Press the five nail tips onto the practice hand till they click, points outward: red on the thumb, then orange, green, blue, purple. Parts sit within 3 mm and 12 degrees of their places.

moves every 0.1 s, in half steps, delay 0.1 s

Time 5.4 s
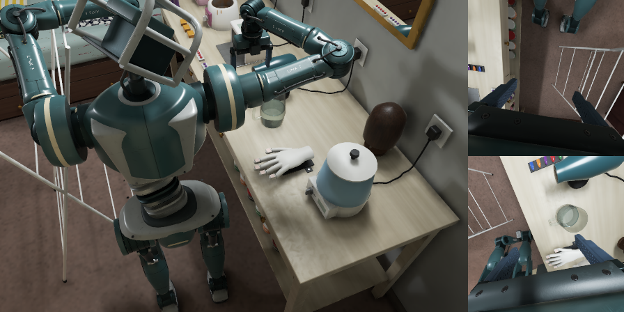C551 R513707509500600501596499528110e569661460 L417702510500600500404500471110e357638467

hold
L502488501500492500500
L504472501500480500500
L507446501500460500500
L509424502500438500500
L509410505500418500500e530448475
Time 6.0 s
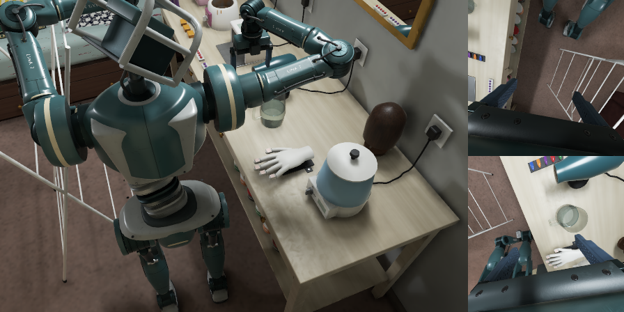C551 R513707509500600501596499528110e569661460 L418691511500600500416500445110e360633465

L510406503500406500500e537444470
L510406503500400500500e539448470
L510408503500398500500e543454473
L509418505500404500500e543462475
L509432502500414500500e540470479
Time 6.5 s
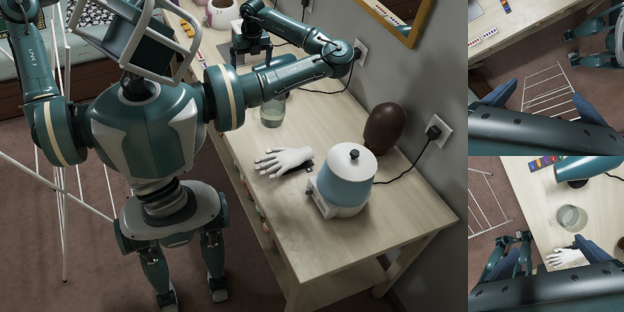C551 R513707509500600501596499528110e569661460 L421667512500600500491500400110e370620457

L506452502500432500500e531478484
L503472503500454500500
L500488500500474500500
L500496500
hold
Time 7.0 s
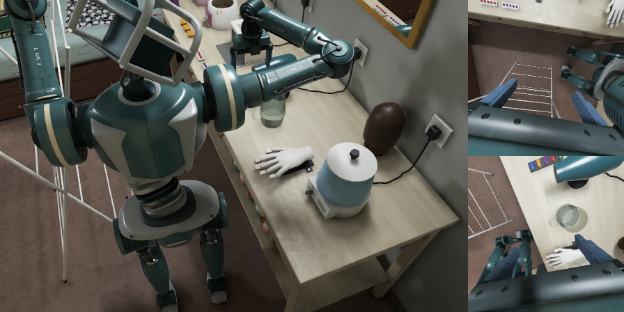C551 R513707509500600501596499528110e569661460 L422659512500600500529500404110e375617455

hold
B499501498
B491504489
B478510474
B465518458
B455523446
